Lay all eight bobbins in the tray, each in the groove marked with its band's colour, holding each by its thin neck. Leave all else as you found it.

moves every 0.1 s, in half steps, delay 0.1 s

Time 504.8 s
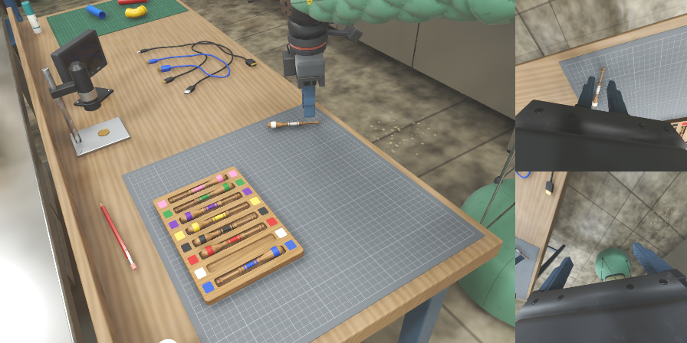C541 R527573516500600500526500597110e590571611 L512618425500600500503500400024e583525326

L503512500
L503528500
L502534499
L500526500
L501514502
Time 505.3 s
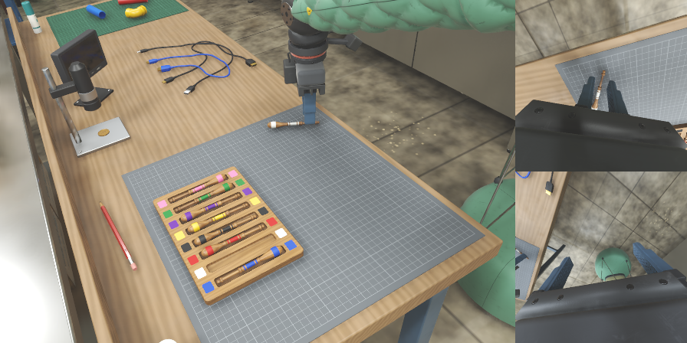C541 R527573516500600500526500597110e590571611 L512623425500600500503500400024e582526327

L504506502500500500476
hold
hold
hold
L501494502
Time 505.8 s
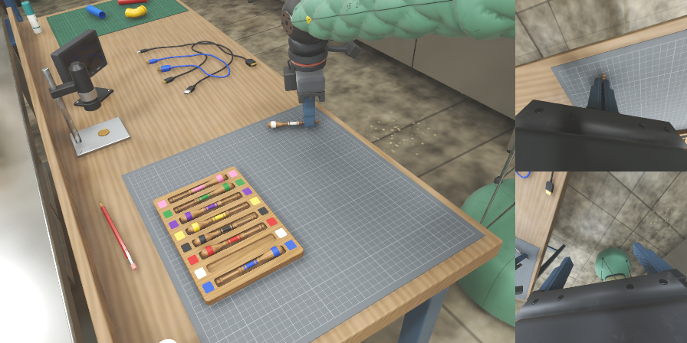C541 R527573516500600500526500597110e590571611 L513626425500600500503500400003e581527327

L501480502
L500464497
L495448472500496500500
L486442442499490498500
L472450405500482497500e536524455
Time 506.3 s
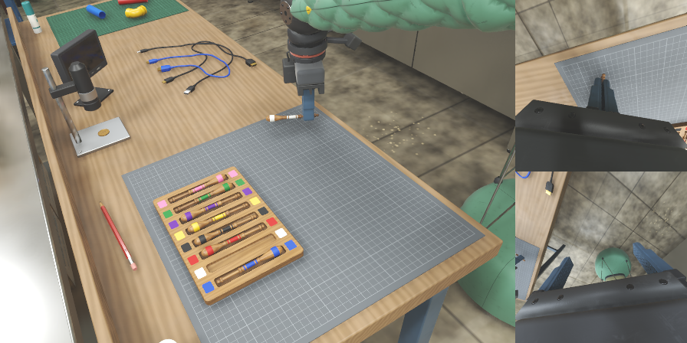C541 R527573516500600500526500597110e590571611 L512620423500600500504500400003e584526326

L465468382500478497500e539536451
L463486372500476497500e537542452
L461494373499476498500
L462498370499476498500
L462500370499476498500
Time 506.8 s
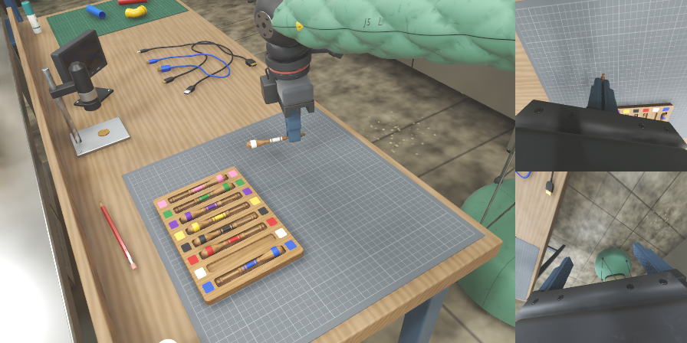C541 R527573516500600500526500597110e590571611 L503613394502600502523501403003e596535311

L461502369499476498500
L461504373499476498500
L464506376499478498500e505526489
L467506388499480498500e499520496
L477506419499484498500e492508503
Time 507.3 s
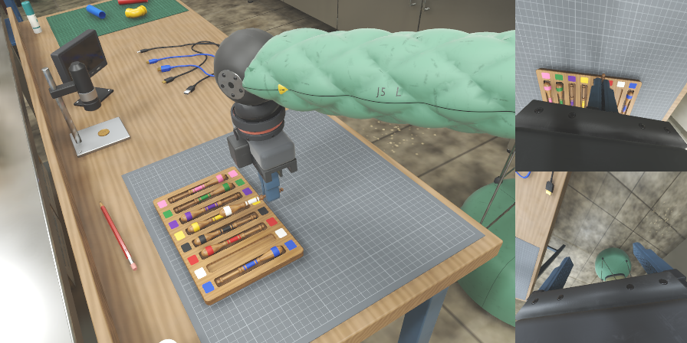C541 R527573516500600500526500597110e590571611 L493615361504600503542501409003e604543304

L485502447497490500500e487504506
L494500477e484500509
L499500491498498501500e485494510
hold
hold
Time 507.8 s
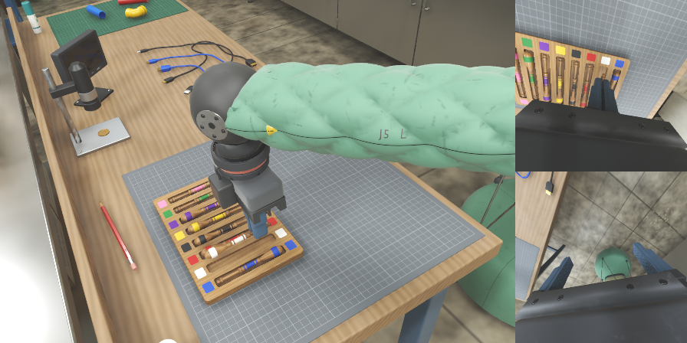C541 R527573516500600500526500597110e591571611 L489617348505600502550500413003e605546302

L504496502
hold
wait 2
L503508500
L504520499
L506524501
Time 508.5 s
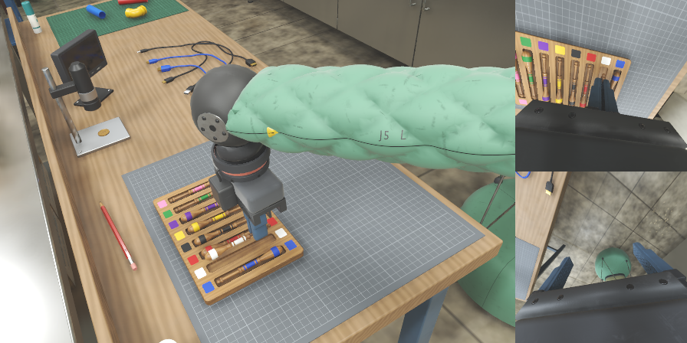C541 R527573516500600500526500597110e590571611 L489619348504600502550500413003e605546302

L504518502
L503508500
L503502500500500500510
hold
hold
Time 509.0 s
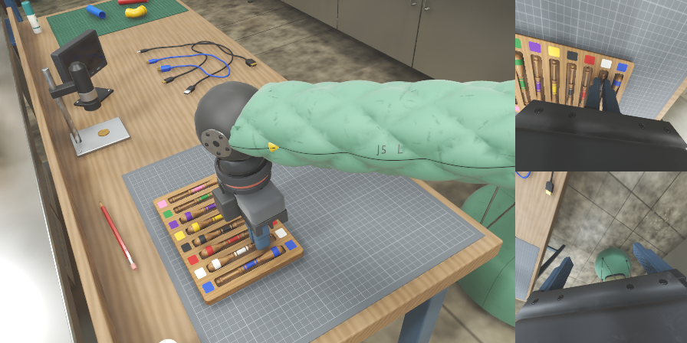C541 R527573516500600500526500597110e590571611 L489623348505600502550500413013e604547302

hold
L503494500
L503482500
L504464502
L505438504
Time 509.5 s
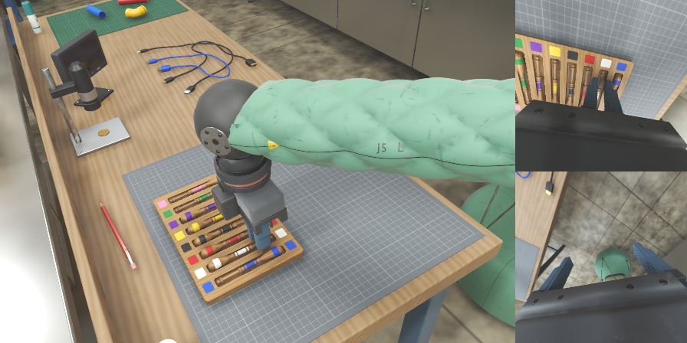C541 R527573516500600500526500597110e590571611 L489621348505600502550500413013e604547302

L508416504500500503535
L512394504498500504500
L512382504498500504540
L513388505498500504540e499472508
L513408505498500504540e496478508
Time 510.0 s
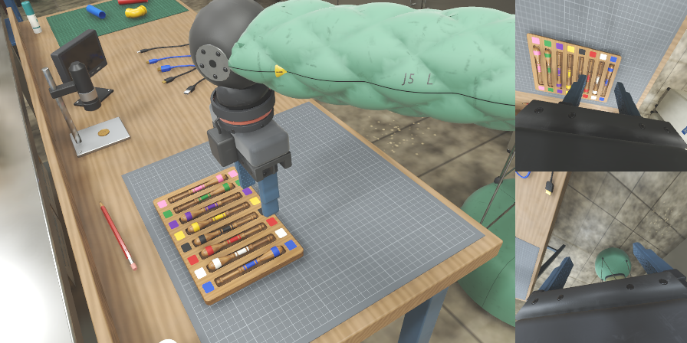C541 R527573516500600500526500597110e591571611 L490598349502600502550501413063e608543301

L510440503497500502537e491486509
L507464503e490486510
Le490488510
L504490502
hold
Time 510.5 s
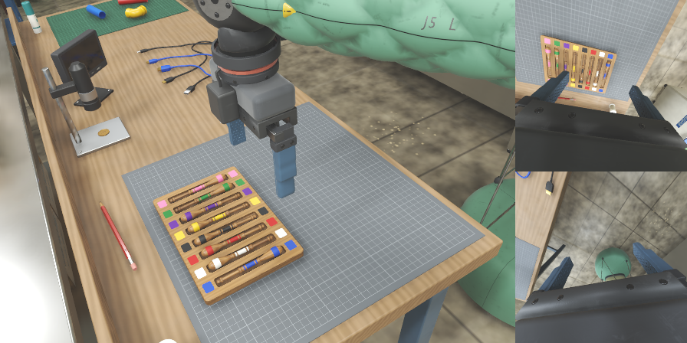C541 R527573516500600500526500597110e590571611 L492587349500600500550500413110e610540301

hold
hold
hold
hold
hold
